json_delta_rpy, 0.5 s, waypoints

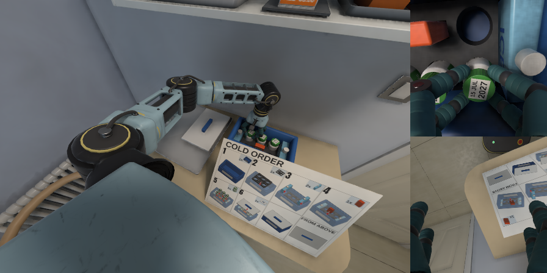R 353 -260 388, 0 0 -100, 0 100 0, 112, tips 19 -66 131, 19 66 131, -19 66 131, -19 -66 131. L 557 196 103, 0 0 -100, -21 98 0, 18, tips 19 17 130, 19 -17 131, -19 -17 130, -19 18 131. Base. Head 46 53. Camera 106 53 625, 42 43 -80, 72 -70 0

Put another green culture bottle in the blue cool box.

{"right": {"position": {"x": -0.3, "y": 0.0, "z": 0.2}, "rotation": {"roll": 0.0, "pitch": -0.1, "yaw": 0.0}}, "left": {"position": {"x": -29.6, "y": 50.2, "z": 61.9}, "rotation": {"roll": 0.0, "pitch": -0.2, "yaw": -12.2}, "grip": 0.22, "thumb": {"thumb_x": 0.0, "thumb_y": 3.4, "thumb_z": 0.5}, "index": {"index_x": 0.0, "index_y": -3.3, "index_z": 0.0}, "middle": {"middle_x": 0.0, "middle_y": -2.8, "middle_z": 0.0}, "ring": {"ring_x": 0.0, "ring_y": 2.3, "ring_z": 0.0}}, "base": {"forward": -0.2, "left": 0.0, "turn_left": 0.0}, "head": {"pan": -0.1, "tilt": 0.0}}
